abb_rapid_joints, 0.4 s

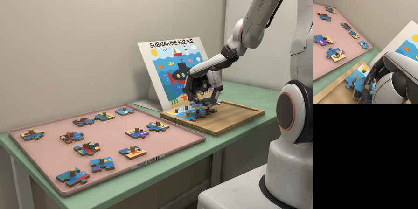R joints 32 7 122 40 50 -109, 535 -141 64, 2 3 -100, 90 44 3, 0, tips 24 51 154, 26 80 156, 9 64 89, -14 61 79, -31 59 72. Torso joints 372. Base. Camera -204 538 374, 80 -53 -30, -55 -83 -1
MoveAbsJ [32.3,7.0,122.2,40.3,49.5,-108.8], vmax, fine, tool0;
g_MoveTo 0.0;
Set_thumb [24.2,50.8,153.6];
Set_index [26.1,79.8,156.2];
Set_middle [9.2,64.2,89.2];
Set_ring [-14.1,61.3,79.0];
Set_little [-31.3,59.4,71.8];
Set_torso [372.3];
Set_base [0.0,0.0,0.0];

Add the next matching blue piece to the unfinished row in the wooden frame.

MoveAbsJ [36.8,13.6,114.8,43.7,36.9,-91.3], vmax, fine, tool0;
g_MoveTo 0.4;
Set_thumb [25.5,54.9,151.7];
Set_index [26.7,75.8,154.1];
Set_middle [9.2,64.2,89.1];
Set_ring [-14.3,61.7,78.6];
Set_little [-30.3,59.4,72.4];
Set_base [0.0,-0.1,0.0];
